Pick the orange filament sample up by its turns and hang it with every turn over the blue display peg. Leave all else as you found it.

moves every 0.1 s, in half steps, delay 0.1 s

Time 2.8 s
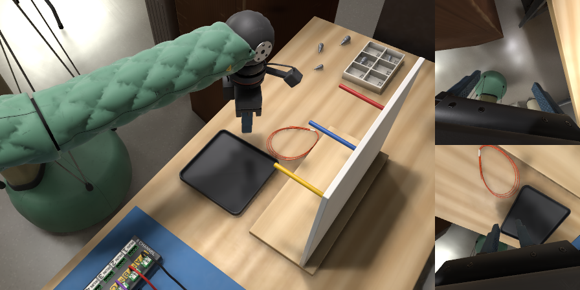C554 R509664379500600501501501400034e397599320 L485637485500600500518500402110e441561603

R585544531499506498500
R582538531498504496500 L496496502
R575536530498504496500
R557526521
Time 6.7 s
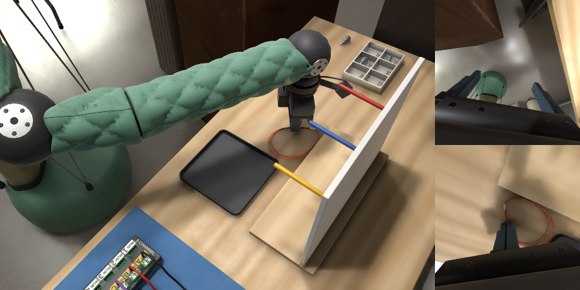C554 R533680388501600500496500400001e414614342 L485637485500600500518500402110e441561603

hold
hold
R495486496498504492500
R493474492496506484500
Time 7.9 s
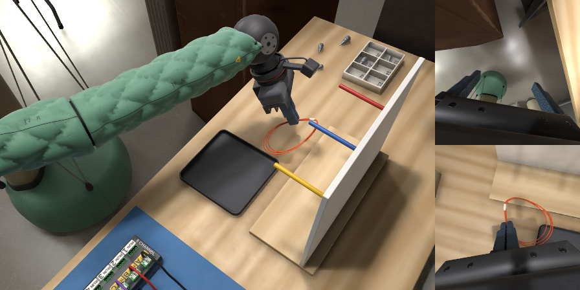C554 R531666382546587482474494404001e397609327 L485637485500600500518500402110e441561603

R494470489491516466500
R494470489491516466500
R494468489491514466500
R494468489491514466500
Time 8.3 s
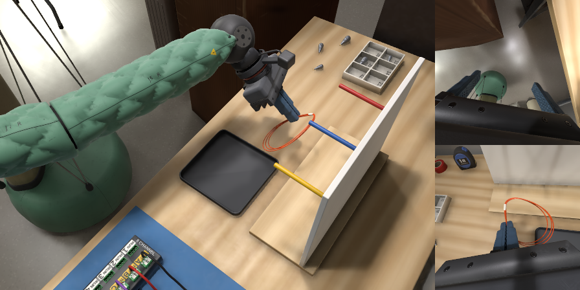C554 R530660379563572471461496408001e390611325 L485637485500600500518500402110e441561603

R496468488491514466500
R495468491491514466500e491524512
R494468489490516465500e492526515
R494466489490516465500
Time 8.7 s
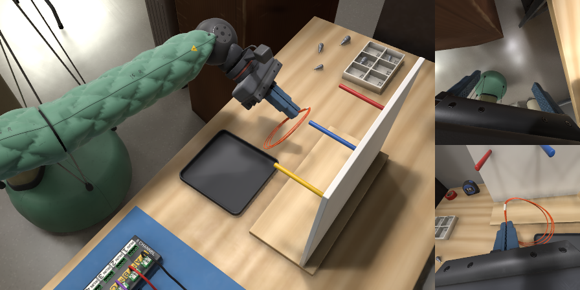C554 R530653376575551459451502413001e386614325 L485637485500600500518500402110e441561603

R492464489489514467500
R491462487489514467500
R491462487491516466500
R488458486491516466500
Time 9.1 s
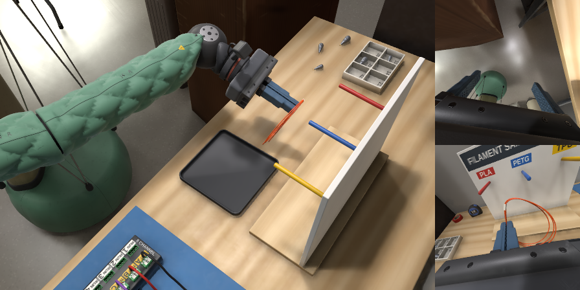C554 R529646373580528447443509419001e383620328 L485637485500600500518500402110e441561603

R487456484490514469500e501520515
R487456484491512471500
R490458485492510477500
R490468490494506485500
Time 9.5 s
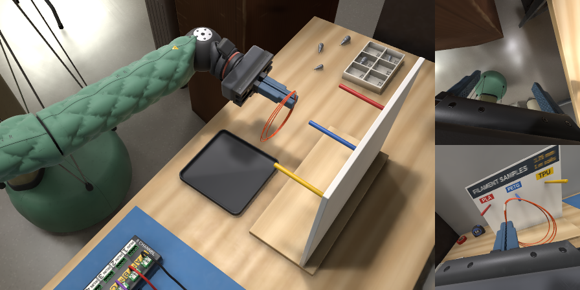C554 R526637370579508439438517423001e381622329 L485637485500600500518500402110e441561603

R494480497498504492500
hold
hold
hold
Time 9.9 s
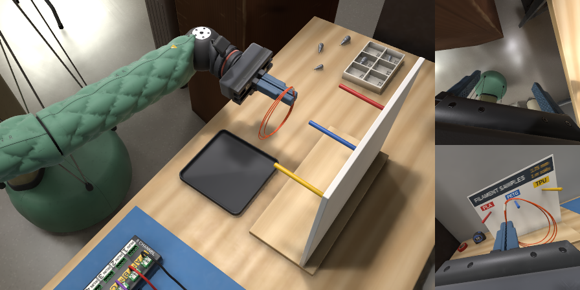C554 R526635369578505437438518424001e381623329 L485637485500600500518500402110e441561603

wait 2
R512498489501498497500
R528500476503494496500
R539504467502492495500e516492500
R545506462502490495500
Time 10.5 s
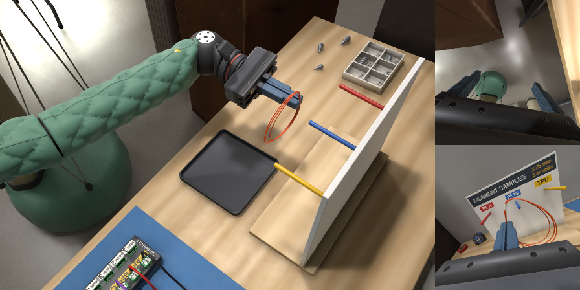C554 R530636365580504440440520423001e382621328 L485637485500600500518500402110e441561603

R547508461503490496500
R547508461504490495500
R545508462503492494500
R541508466502492495500e525502512
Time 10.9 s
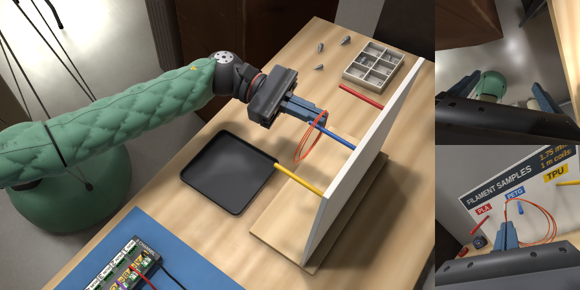C554 R542639356584502445446524419001e384620328 L485637485500600500518500402110e441561603

R533512473501494497500e523502513
R524512478501494497500
R516510487
R509510491502498499500
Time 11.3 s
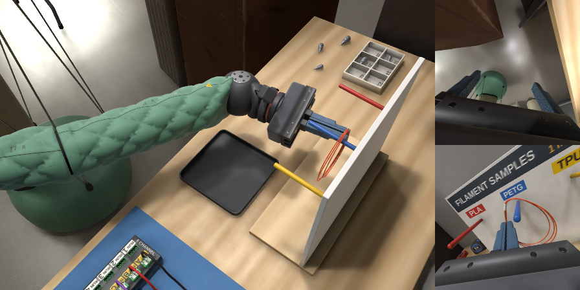C554 R549642350586500449451526417001e387620329 L485637485500600500518500402110e441561603

R503504496502498499500
hold
hold
hold
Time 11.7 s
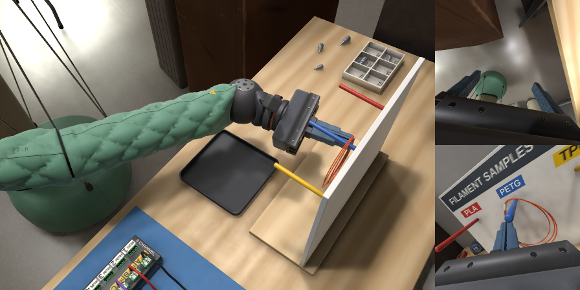C554 R550644349587500450452527417001e387620329 L485637485500600500518500402110e441561603

hold
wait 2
R496496502500500500540
R496496502500500500540
R496496502500500500540
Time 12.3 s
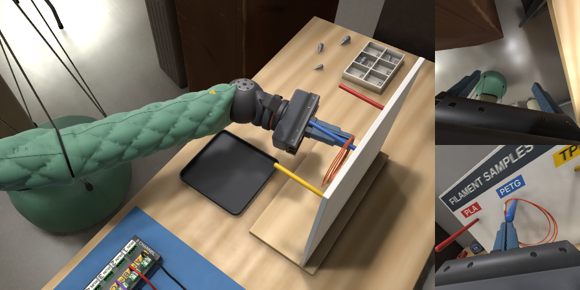C554 R550644349587501450452527417001e387620329 L485637485500600500518500402110e441561603

R498494501499500498540
R498494501499500498540
R496496502500500500529
R496496502
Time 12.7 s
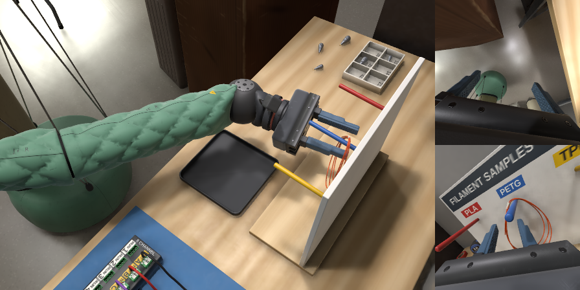C554 R550644349587500450452527417060e387620329 L485637485500600500518500402110e441561603

hold
hold
hold
hold
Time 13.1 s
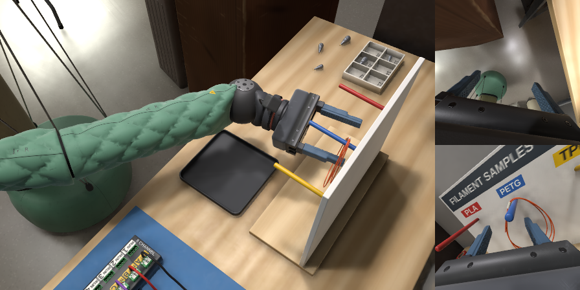C554 R550644349587500450452527417070e387620329 L485637485500600500518500402110e441561603

hold
R496494502
hold
hold
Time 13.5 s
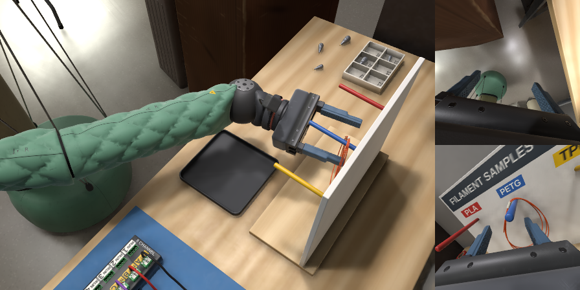C554 R550644349587500450452527417070e387620329 L485637485500600500518500402110e441561603

hold
hold
hold
hold
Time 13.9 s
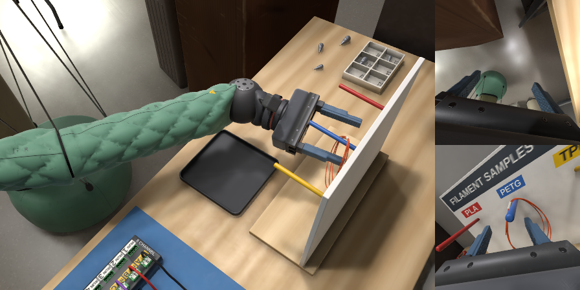C554 R550644349587500450452527417070e387620329 L485637485500600500518500402110e441561603

hold
hold
hold
hold
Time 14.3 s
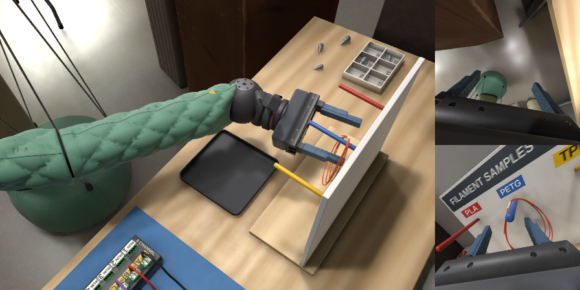C554 R550644349587500450452527417070e387620329 L485637485500600500518500402110e441561603

hold
hold
hold
hold
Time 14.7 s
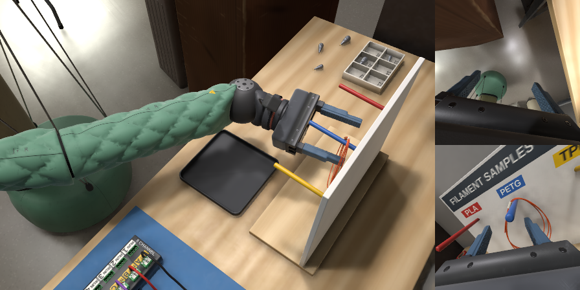C554 R550644349587500450452527417070e387620329 L485637485500600500518500402110e441561603

hold
hold
hold
hold
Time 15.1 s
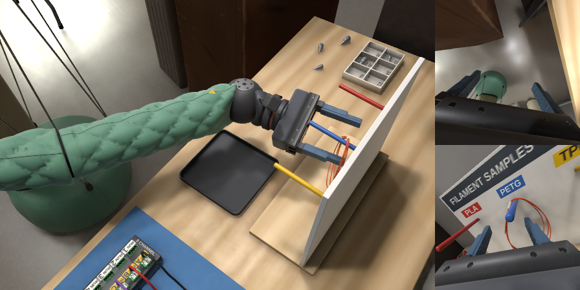C554 R550644349587500450452527417070e387620329 L485637485500600500518500402110e441561603

hold
R487496509
R474496519
R461494525
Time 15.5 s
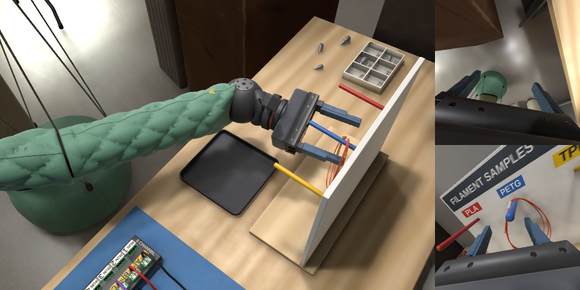C554 R549644351587500450452527417070e385620329 L485637485500600500518500402110e441561603

R454494532e487504498
R445496537e485504497
R439496539e480506497
R439496539e481508499
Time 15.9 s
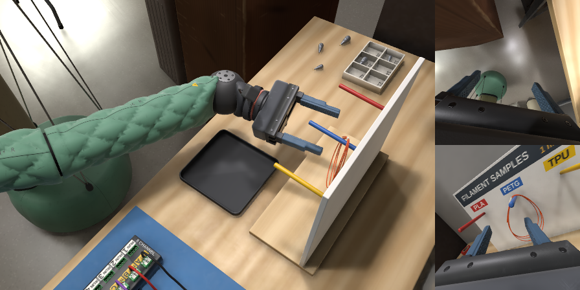C554 R538644358587501450452527417070e379619326 L485637485500600500518500402110e441561603

R448496535e485510501
R462496527e491510505
R474496519
R485496510
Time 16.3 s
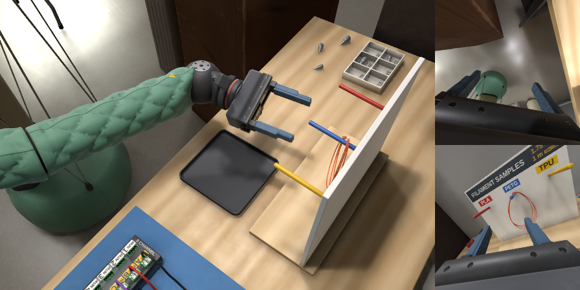C554 R528644364587500450452527417070e376619325 L485637485500600500518500402110e441561603

hold
hold
hold
hold
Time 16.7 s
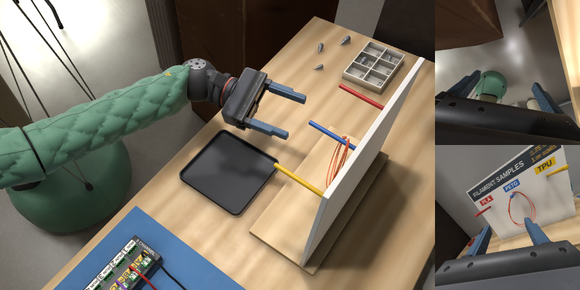C554 R528644365587500450452527417070e375620325 L485637485500600500518500402110e441561603

hold
hold
hold
hold
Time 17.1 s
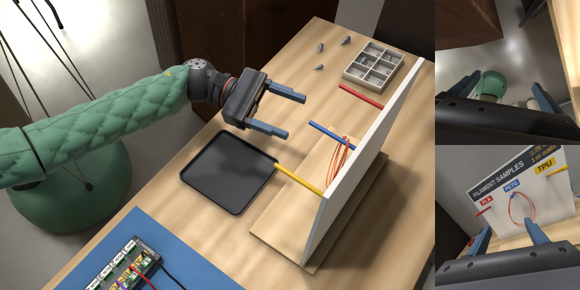C554 R527644365587500450452527417070e375620325 L485637485500600500518500402110e441561603

hold
hold
hold
hold
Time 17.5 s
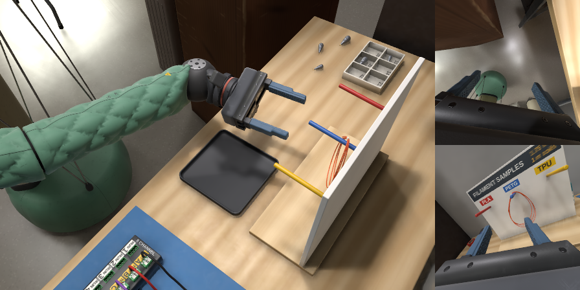C554 R527644365587500450452527417070e375620325 L485637485500600500518500402110e441561603

done
